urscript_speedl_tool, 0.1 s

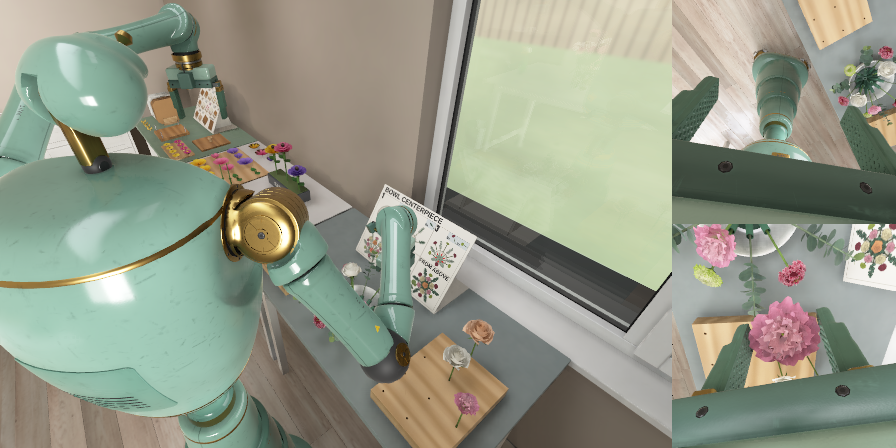R 136 684 655, 8 99 15, 63 -16 76, 57. L -372 322 929, 0 100 0, 99 0 -10, 110. Base. Camera 1816, -2 61 79, 100 3 0

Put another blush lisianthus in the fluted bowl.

speedl(in_tool([0.213, 0.034, 0.042, -0.27, -0.33, 0.52]), a=5) # right
rq_move(146) # right
speedl(in_tool([0.000, 0.000, 0.000, 0.00, 0.00, 0.00]), a=5) # left
rq_move(0) # left
set_base([0.000, 0.000, 0.00])
